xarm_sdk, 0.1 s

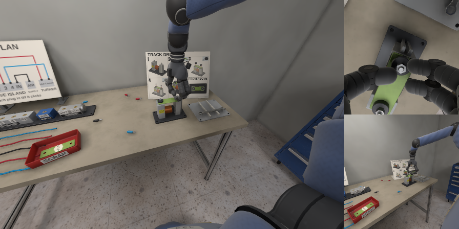R 631 -171 119, 1 0 -100, -92 -39 -1, 12, tips 0 -18 159, 15 16 160, -15 16 160. Base. Head -14 40. Camera 137 -25 434, 74 -18 -65, -24 -97 0
arm.set_servo_cartesian([631.4, -171.1, 118.9, -179.7, -0.1, -66.8])
arm.set_gripper_position(64)
arm.move_thumb(0.0, -17.8, 158.9)
arm.move_index(15.2, 16.5, 160.1)
arm.move_middle(-15.2, 16.0, 159.6)
base.move(0.0, 0.0, 0.0)
head.move(-14.1, 39.9)

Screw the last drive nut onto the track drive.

arm.set_servo_cartesian([629.3, -172.2, 118.5, -179.7, 0.0, -41.8])
arm.set_gripper_position(66)
arm.move_thumb(0.0, -17.7, 159.0)
arm.move_index(15.2, 16.6, 160.0)
arm.move_middle(-15.2, 15.6, 159.0)
